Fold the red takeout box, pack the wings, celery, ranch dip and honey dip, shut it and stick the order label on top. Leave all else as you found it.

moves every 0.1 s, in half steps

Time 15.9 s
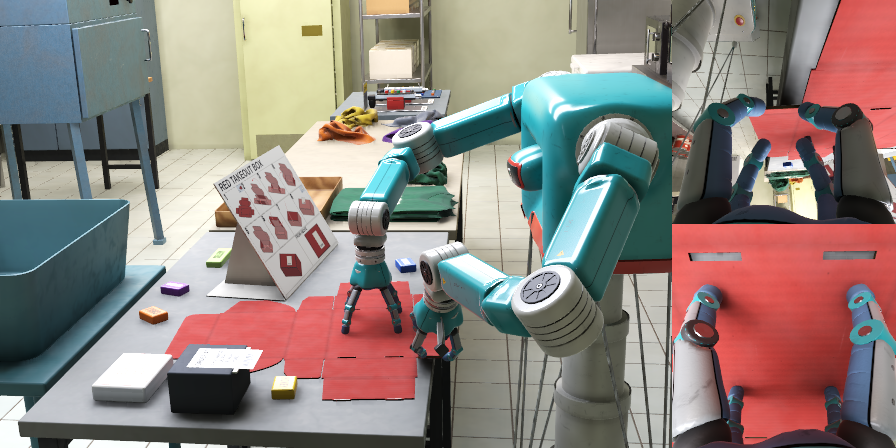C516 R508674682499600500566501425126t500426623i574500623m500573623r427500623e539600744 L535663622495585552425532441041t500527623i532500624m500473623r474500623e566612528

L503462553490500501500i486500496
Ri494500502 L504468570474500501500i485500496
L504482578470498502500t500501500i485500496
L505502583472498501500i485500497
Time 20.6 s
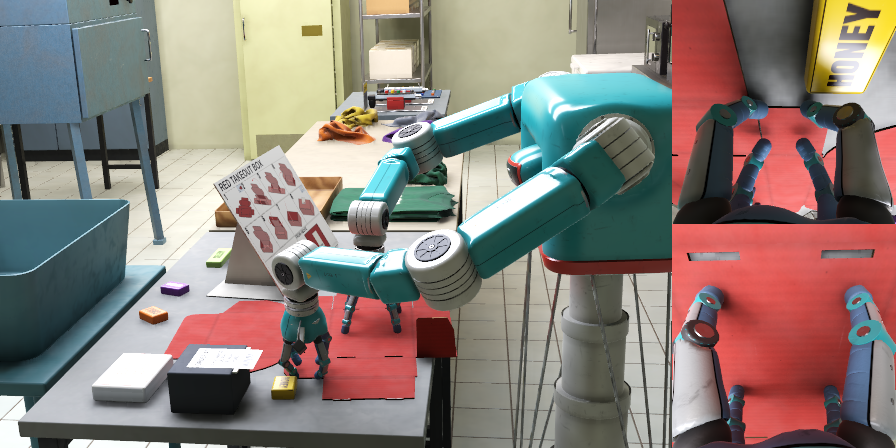C516 R508674682499600500566501425126t500428623i573500623m500573623r427500624e539600744 L478673624502597525427518435044t500530624i528500624m500473623r474500623e534611568

L500466506540500500500i496500499
L501462507541502499500t500494498
L502460512537502497500t500494498i493500498m500505499r504500499
L503460521523500499500t500491497i489500496m500510497r509500497
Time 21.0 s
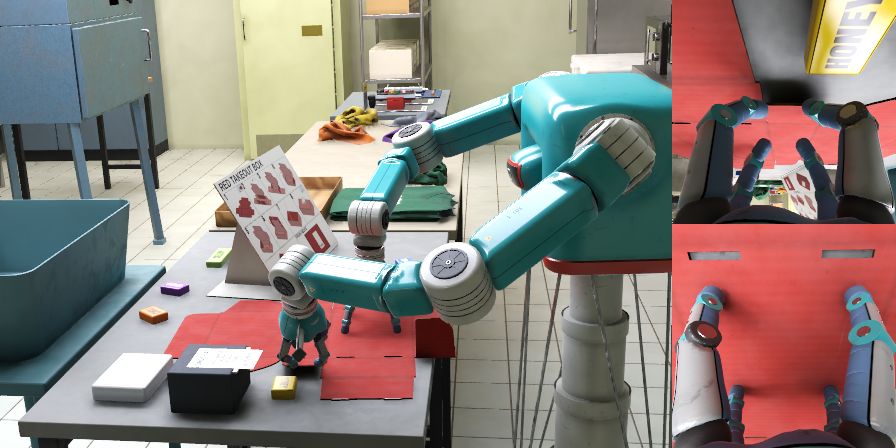C516 R508674682499600500566501425126t500428624i573500623m500573623r427500623e539600744 L478666625503586550427536442044t500531624i528500624m500474623r474500623e538613561

L501462536506500500500
L502464548487500500500i491500497
Rt500506502 L503466556472500501500t500503502i506500502m500493502r493500502
R506520500499500498500r502500500 L502478564467500502500
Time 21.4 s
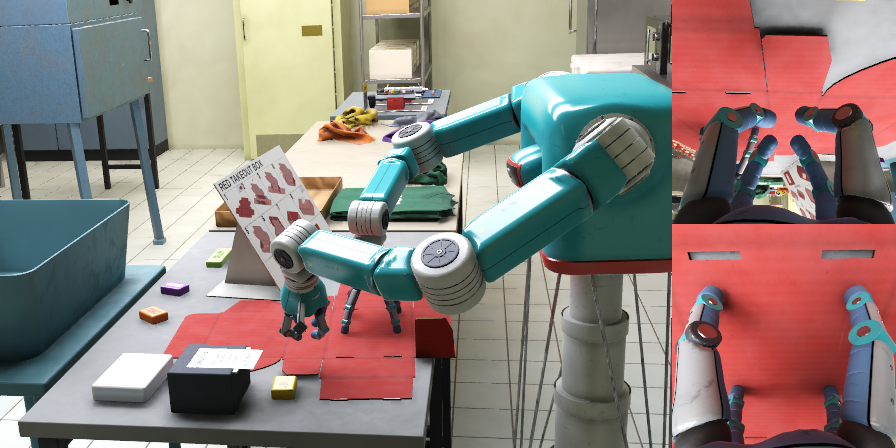C516 R508674682499600500565501424126t500428624i573500623m500573623r427500623e539600743 L479659633502588547427533440028t500523621i518500620m500482621r482500620e534609566

L503492568470500502500
Rm500496502 L503510566480500501500
Rt500506501 L502522561492500499500
Rr502500501 L501534557
